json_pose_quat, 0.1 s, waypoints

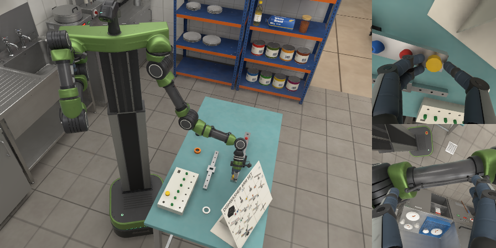R 253 -201 1659, 0 0 -100, 100 0 0, 126, tips 0 -75 146, 12 74 147, -12 74 147. L 408 640 948, -2 0 -100, 95 -31 -2, 33, tips 0 26 145, 12 -25 146, -12 -24 146. Base. Camera 1488 93 2451, -72 15 -68, 17 98 3
{"right": {"position": [0.253, -0.201, 1.659], "rotation": [0.000, 0.707, 0.707, -0.001], "gripper": 0.126, "thumb": [0.000, -0.075, 0.146], "index": [0.012, 0.074, 0.147], "middle": [-0.012, 0.074, 0.147]}, "left": {"position": [0.408, 0.640, 0.948], "rotation": [0.003, -0.810, -0.586, 0.008], "gripper": 0.033, "thumb": [0.000, 0.026, 0.145], "index": [0.012, -0.025, 0.146], "middle": [-0.012, -0.024, 0.146]}, "base": [0.000, 0.000, 0.000]}

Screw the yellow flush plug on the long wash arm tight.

{"left": {"position": [0.408, 0.639, 0.947], "rotation": [0.000, -0.509, -0.861, 0.002], "gripper": 0.032, "thumb": [0.000, 0.026, 0.146]}, "base": [0.000, 0.000, -0.001]}
